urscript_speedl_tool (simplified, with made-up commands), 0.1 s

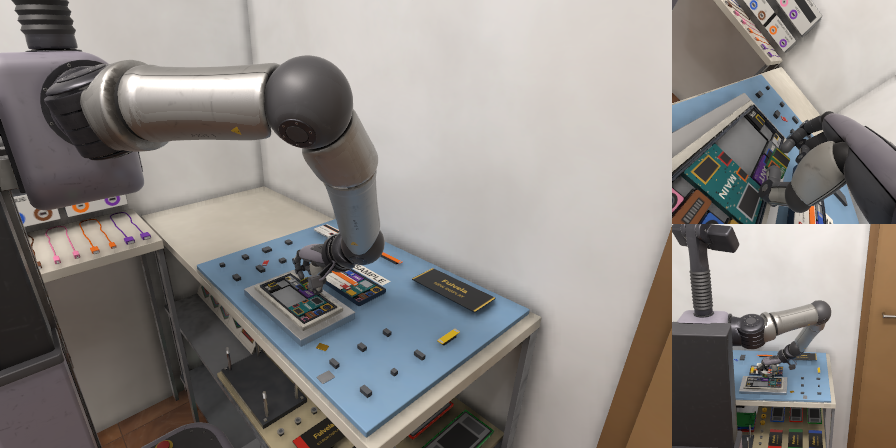R -68 430 690, -22 95 21, -60 -30 74, 12, tips 15 21 91, 14 54 92, 5 37 53, -8 36 47. Base. Camera 486, -1 40 92, 100 2 0

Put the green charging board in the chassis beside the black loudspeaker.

speedl(in_tool([0.029, 0.119, 0.057, 0.10, 0.05, -0.02]), a=5)
rq_move(255)
set_thumb([0.000, 0.000, 0.000])
set_index([0.000, 0.000, 0.000])
set_middle([0.000, 0.000, 0.000])
set_ring([0.000, 0.000, 0.000])
set_base([0.000, 0.000, 0.00])
